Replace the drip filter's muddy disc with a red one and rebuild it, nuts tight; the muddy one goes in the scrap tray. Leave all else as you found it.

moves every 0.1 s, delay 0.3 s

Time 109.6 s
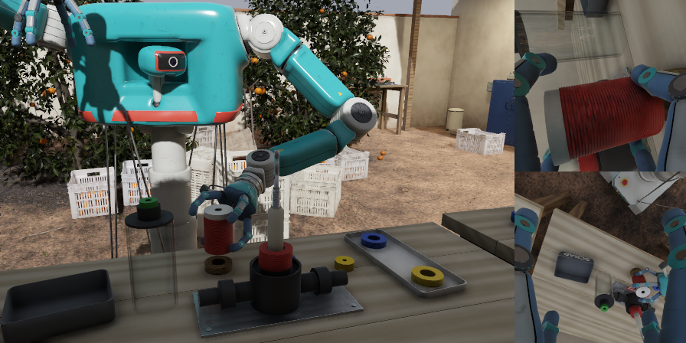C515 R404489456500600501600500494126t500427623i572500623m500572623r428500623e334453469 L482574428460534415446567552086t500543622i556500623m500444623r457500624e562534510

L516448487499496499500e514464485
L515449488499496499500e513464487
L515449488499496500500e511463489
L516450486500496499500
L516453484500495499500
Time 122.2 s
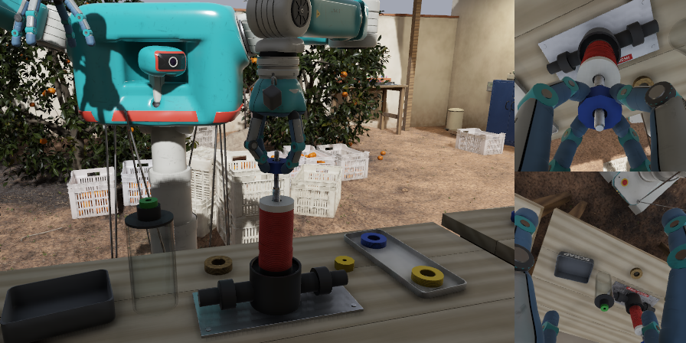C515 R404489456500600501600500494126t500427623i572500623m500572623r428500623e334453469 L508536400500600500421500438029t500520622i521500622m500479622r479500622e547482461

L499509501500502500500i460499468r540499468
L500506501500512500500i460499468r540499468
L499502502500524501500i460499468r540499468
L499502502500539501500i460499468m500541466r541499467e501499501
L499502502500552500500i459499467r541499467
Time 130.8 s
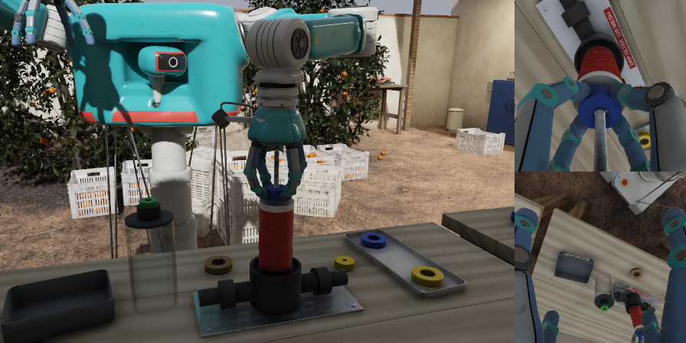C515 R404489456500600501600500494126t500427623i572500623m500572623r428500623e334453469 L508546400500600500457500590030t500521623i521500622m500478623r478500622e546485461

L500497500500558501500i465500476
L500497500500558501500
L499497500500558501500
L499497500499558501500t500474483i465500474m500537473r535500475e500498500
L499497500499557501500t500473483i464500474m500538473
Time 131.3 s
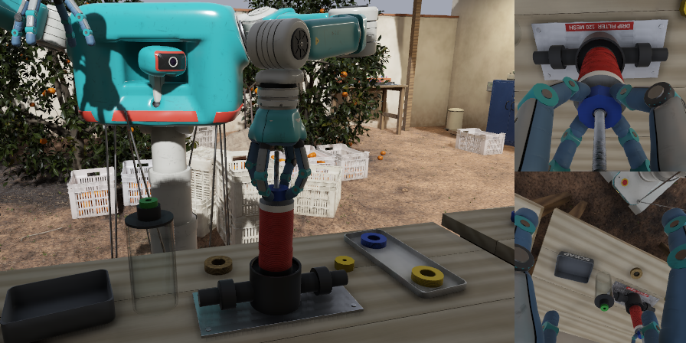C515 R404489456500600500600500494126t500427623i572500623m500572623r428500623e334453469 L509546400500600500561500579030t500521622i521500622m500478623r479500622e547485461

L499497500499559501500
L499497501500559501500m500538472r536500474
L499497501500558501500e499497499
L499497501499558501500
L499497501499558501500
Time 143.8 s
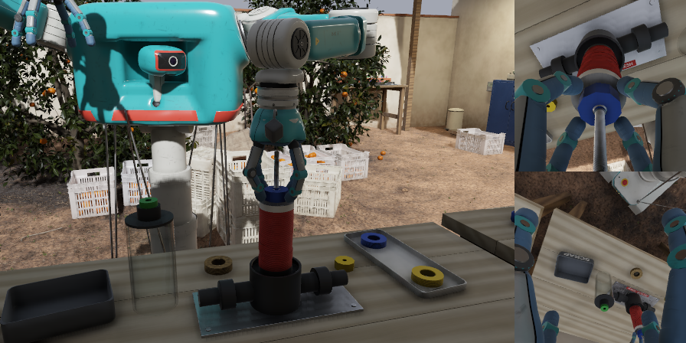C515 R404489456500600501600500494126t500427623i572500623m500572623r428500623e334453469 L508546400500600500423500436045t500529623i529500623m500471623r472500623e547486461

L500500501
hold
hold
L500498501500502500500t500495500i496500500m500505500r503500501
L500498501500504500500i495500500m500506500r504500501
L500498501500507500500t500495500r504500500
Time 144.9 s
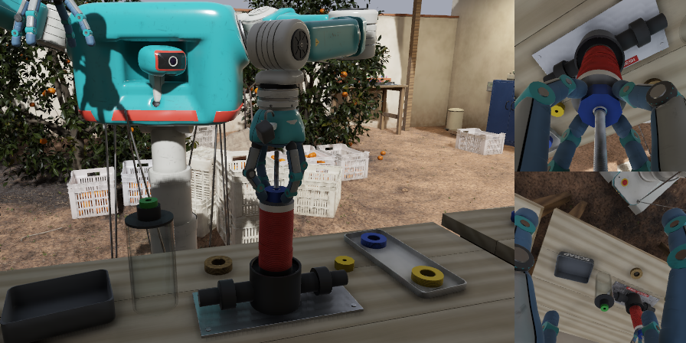C515 R404489456500600501600500494126t500427623i572500623m500572623r428500623e334453469 L508547400500600500412500452034t500523624i524500623m500476624r476500623e546486461

L500499501500559501500t500475485i467500477m500534476r534500477
L500498501500558501500t500478488i470500481m500531480r530500481e500498500
L500498501500558501500
L500498501500558501500t500478487i469500480m500532479r531500480
L500498501499558501500t500477487
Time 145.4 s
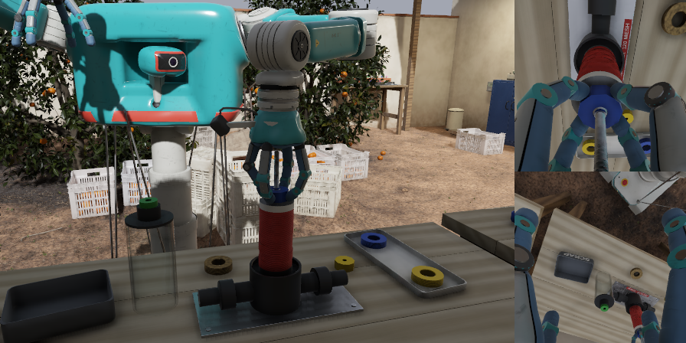C515 R404489456500600501600500494126t500427623i572500623m500572623r428500623e334453469 L508547400500600500410500544029t500521623i522500622m500479623r479500623e547486461

L500498501499558501500e501498501
L500498501500559501500r532500479
L500498501500558500500
L500498501499558501500
L500498501499558501500e500499499
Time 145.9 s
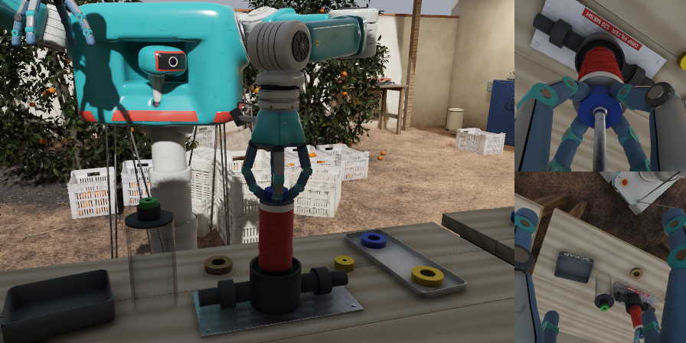C515 R404489456500600500600500494126t500427623i572500623m500572623r428500623e334453469 L509547400500600500510500600029t500521623i522500622m500479623r479500623e547485461

L500498501500557501500
L499498501500558501500
L500498501500558501500
L500498501499558501500e501497501
L500498501499558501500
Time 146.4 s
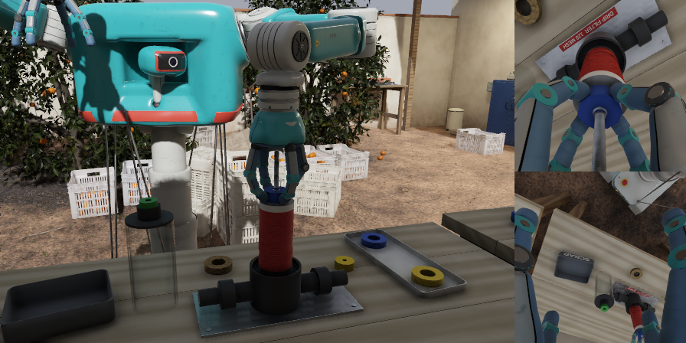C515 R404489456500600501600500494126t500427623i572500623m500572623r428500623e334453469 L509547400500600500593500537029t500521623i522500622m500479623r479500623e546485461

L500498501500558500500
L500498501500558500500
L500498501500558501500
L500498501500558501500e501497501
L500498501500558501500
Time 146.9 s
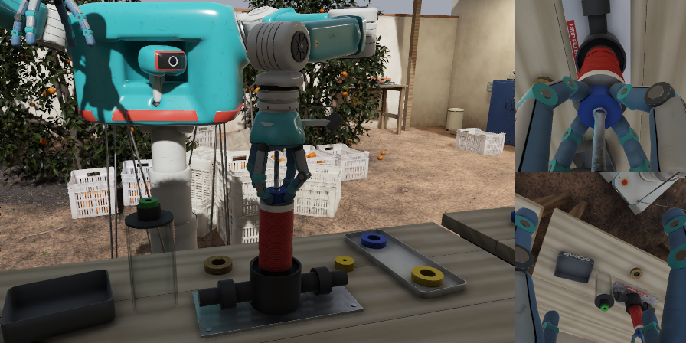C515 R404489456500600501600500494126t500427623i572500623m500572623r428500623e334453469 L509547400500600500581500442029t500521623i522500622m500479623r479500623e546485461

L500498501500558501500
L500498501499554501500
L500497501499533500500
L500497501500512500500
hold
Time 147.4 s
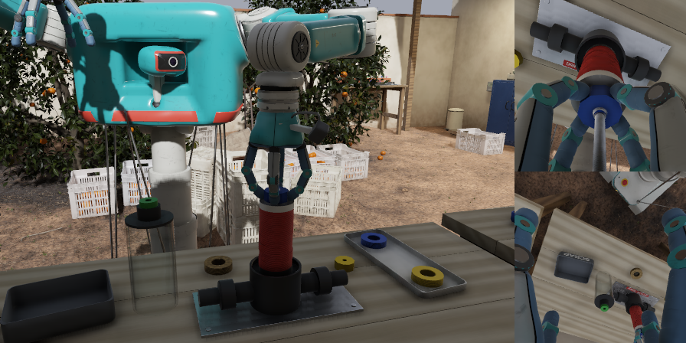C515 R404489456500600501600500494126t500427623i572500623m500572623r428500623e334453469 L508547400500600500475500403029t500521623i522500622m500479623r479500623e546485461

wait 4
L500496501
hold
hold
L500496501500498500500t500488494i482500491m500518491r518500491
L500496501500495500500t500501500i499500500m500501500r501500500
L500496501500492500500t500502500i501500500m500499500r499500500
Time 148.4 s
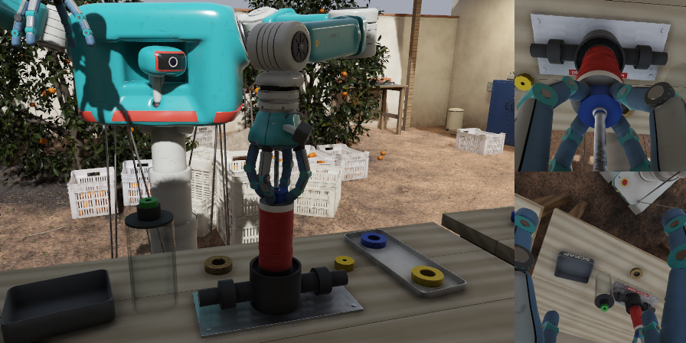C515 R404489456500600501600500494126t500427623i572500623m500572623r428500623e334453469 L508547400500600500456500410029t500521623i522500622m500479623r479500623e547485461

L500497501500485500500t500503500i502500500m500498500r498500500
L500498501500468499500t500503499i503500499m500497499r497500499e499497499
L500499501501451499500t500504500i505500500m500495500r495500500
L500498501501444500500t500504500i504500500m500495499
L500499502500443500500m500497500
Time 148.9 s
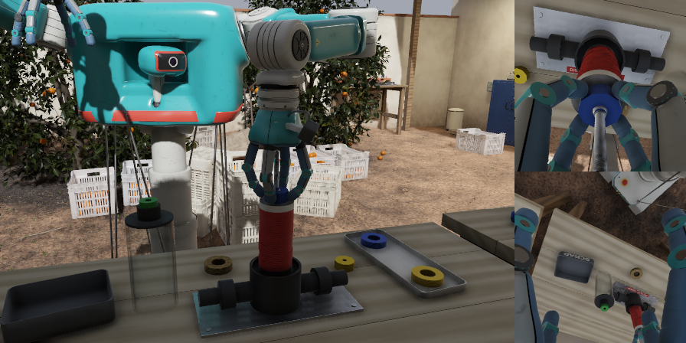C515 R404489456500600501600500494126t500427623i572500623m500572623r428500623e334453469 L508547400500600500469500405035t500524623i524500623m500476624r476500623e547485461

L500499502500442499500e501499501
L500499501501443499500
L500498500501442499500
L500499501500442499500
L500499501500442499500e501498501
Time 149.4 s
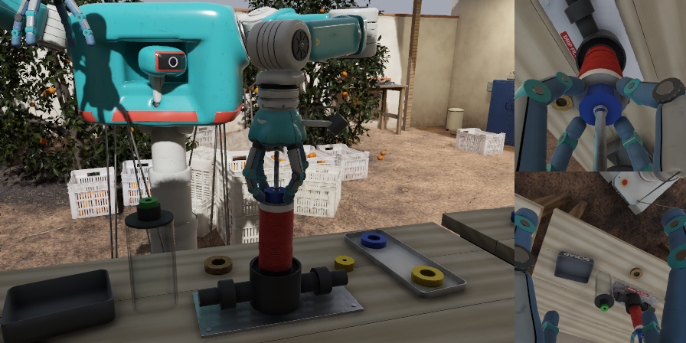C515 R404489456500600501600500494126t500427623i572500623m500572623r428500623e334453469 L508547400500600500565500424044t500528623i528500623m500471623r472500623e547485461

L500499501500443500500
L500498501500443500500
L500498501501443499500
L501498501501442499500
L500499501500442499500e500498500
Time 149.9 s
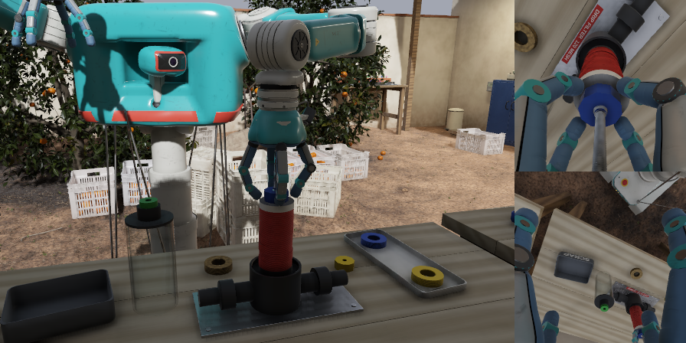C515 R404489456500600501600500494126t500427623i572500623m500572623r428500623e334453469 L508547400500600500597500523044t500529623i528500623m500471623r472500623e547485461

L500499501500443500500
L500498501500442500500
L500498501500442499500
L500499501500443499500
L500499501500443500500e501498501
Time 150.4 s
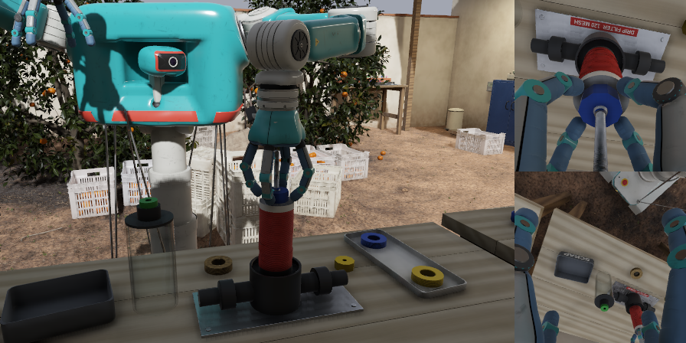C515 R404489456500600501600500494126t500427623i572500623m500572623r428500623e334453469 L508547400500600500534500594044t500529623i528500623m500471623r472500623e547485461

L500499501501443500500
L500498501501442499500
L500499501500442499500
L500498501500443499500
L500498501500442500500e501497500
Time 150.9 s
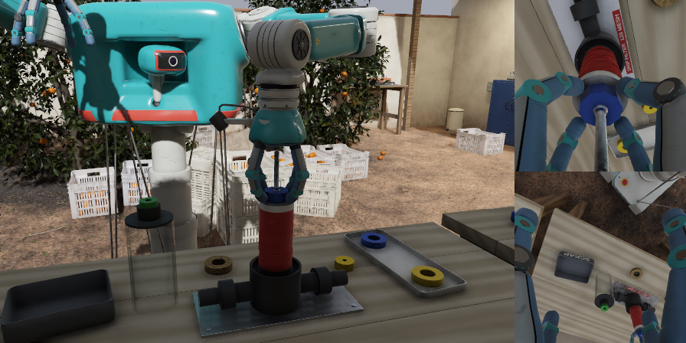C515 R404489456500600500600500494126t500427623i572500623m500572623r428500623e334453469 L509547400500600500424500565044t500529623i528500623m500471623r472500623e546485461

L500498501500442499500
L500498501500447499500
L500498501500466500500
L500499501
L500499501500498500500
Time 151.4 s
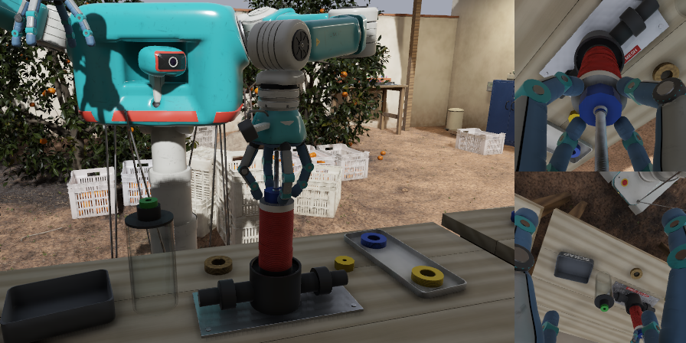C515 R404489456500600501600500494126t500427623i572500623m500572623r428500623e334453469 L509547400500600500407500463044t500529623i528500623m500471623r472500623e546485461

hold
hold
hold
hold
L500499501
L500500501
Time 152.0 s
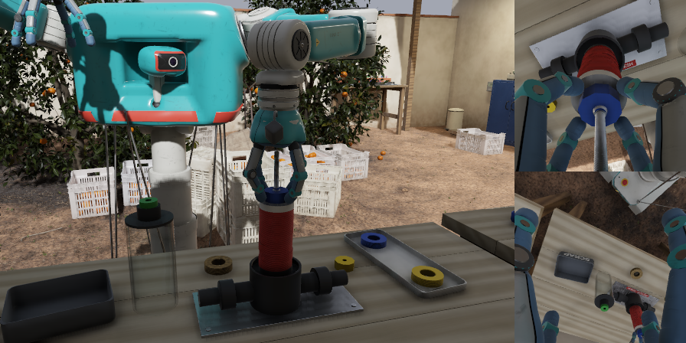C515 R404489456500600501600500494126t500427623i572500623m500572623r428500623e334453469 L508547400500600500423500436044t500529623i528500623m500471623r472500623e547486461

hold
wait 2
L500498501500502500500t500492500i492500500m500508500r508500500
L500498500500505500500t500489500i489500500m500512500r511500500
L500498500500508500500t500495500i495500499m500505499r505500499
L500499501500513500500t500488494i481500491m500520490r520500490
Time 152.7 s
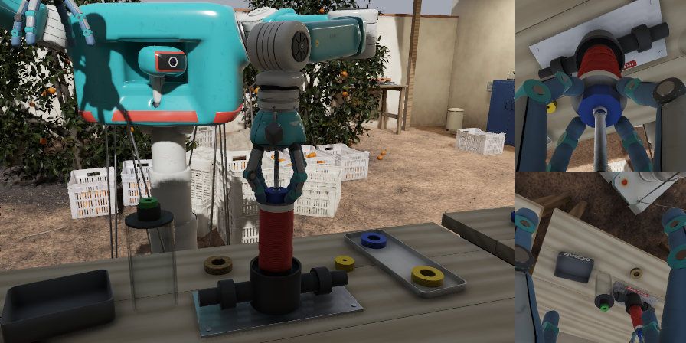C515 R404489456500600501600500494126t500427623i572500623m500572623r428500623e334453469 L508547400500600500423500437044t500529623i528500623m500471623r472500623e547486461

L500499501499530500500t500476484i466500476m500535475r535500475
L500498501499548501500t500468477i458500464m500543464r543500463
L500497501500556501500t500470478i459500465m500541465r542500464e500497500
L500497501500558501500i460500466m500541466r541500465
L500497501499558501500t500471479i460500467r541500466
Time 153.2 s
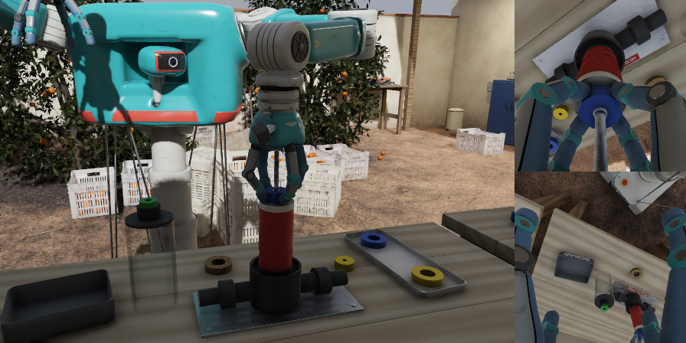C515 R404489456500600501600500494126t500427623i572500623m500572623r428500623e334453469 L508547400500600500412500452031t500522623i522500622m500478622r478500623e546486461

L500497501499558501500
L500497500499558501500e500497500
L500497500500559501500
L500496500500558501500
L500496500499558501500
